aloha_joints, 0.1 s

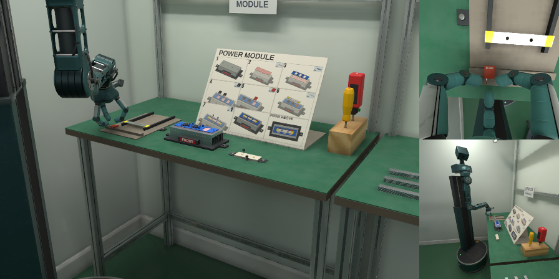R joints -73 -8 104 22 -55 137, 158 335 833, 11 12 -99, 29 -95 -9, 27, tips 0 -22 136, 19 11 136, -19 11 136. Torso joints 774. Base. Camera 159 -1182 1303, 22 91 -34, 97 -24 -1
[-1.274, -0.144, 1.806, 0.383, -0.953, 2.393, 0.18, 0.000, -0.022, 0.136, 0.019, 0.011, 0.136, -0.019, 0.011, 0.136, 0.774, 0.000, 0.000, 0.000]

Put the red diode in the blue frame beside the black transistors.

[-1.273, -0.143, 1.800, 0.382, -0.946, 2.394, 0.19, 0.000, -0.022, 0.136, 0.019, 0.011, 0.136, -0.019, 0.011, 0.136, 0.774, 0.000, 0.000, 0.000]
